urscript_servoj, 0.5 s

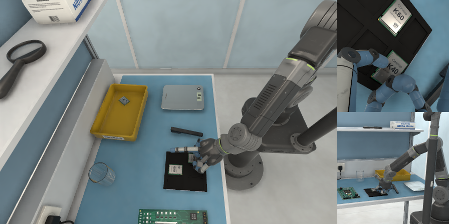R joints -31 10 17 123 125 -33 1, 425 283 898, 56 2 -83, -1 -100 -2, 29, tips 0 -21 135, 115 0 129, 0 24 132, 21 0 95. Camera 467 516 1582, 10 -56 -82, -99 -7 -7
servoj([-0.5355, 0.1806, 0.2949, 2.1510, 2.1903, -0.5791, 0.0123])
rq_move(206)
set_thumb([0.000, -0.021, 0.135])
set_index([0.115, 0.000, 0.129])
set_middle([0.000, 0.024, 0.132])
set_ring([0.021, 0.000, 0.095])

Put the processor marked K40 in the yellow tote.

servoj([-0.5066, 0.0742, 0.3213, 2.1141, 2.3172, -0.6512, -0.1486])
rq_move(232)
set_thumb([0.000, -0.019, 0.133])
set_middle([0.000, 0.021, 0.131])
